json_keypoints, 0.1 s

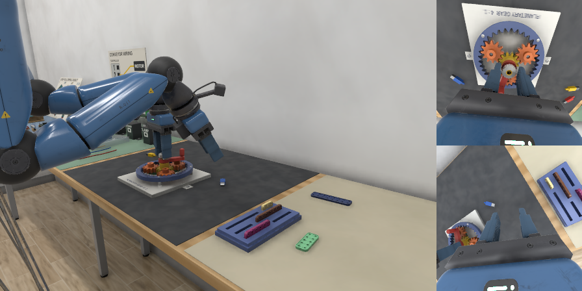R 464 -314 139, 50 -13 -86, -48 -87 -15, 42. L 510 -74 86, 0 1 -100, 25 97 1, 35. Base. Camera -119 -811 360, 75 61 -26, 63 -78 -4
{"right": {"points": [403.9, -298.5, 242.2, 478.6, -286.9, 143.9, 448.9, -340.8, 134.7]}, "left": {"points": [510.1, -75.0, 205.7, 516.6, -47.3, 85.9, 502.9, -100.8, 85.5]}, "base": [0.0, 0.0, 0.000]}

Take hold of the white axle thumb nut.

{"right": {"points": [404.0, -298.5, 242.2, 478.6, -286.8, 143.9, 449.0, -340.7, 134.7]}, "left": {"points": [509.2, -74.7, 205.2, 503.6, -47.4, 85.3, 516.1, -101.2, 85.1]}, "base": [0.0, 0.1, 0.000]}
